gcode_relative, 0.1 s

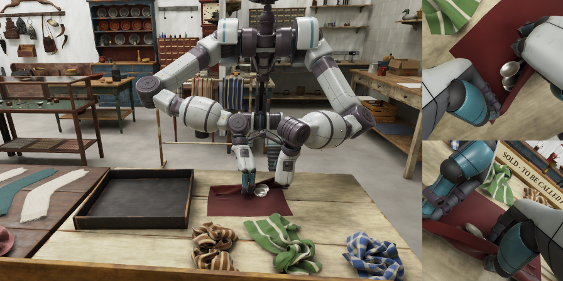R 594 -82 823, -1 0 -100, 99 14 -1, 30, tips 22 33 153, 30 83 154, 6 84 155. L 563 44 856, -76 0 -65, -65 0 76, 0, tips 21 -50 153, 29 -62 155, 6 -60 154. Base. Camera 1575 -107 1402, -93 -11 -36, -11 99 -2

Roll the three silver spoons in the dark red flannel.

T1 G91 G1 X-1.3 Y0.3 Z0.4 A0.0 B0.0 C0.0 S22.9
T1 M100 (thumb) 0.0 1.9 0.1
T1 M100 (index) -0.2 -1.8 0.2
T1 M100 (middle) 0.0 -2.0 0.0
T2 G91 G1 X0.9 Y-0.4 Z1.2
T2 M100 (thumb) -0.4 1.4 0.8
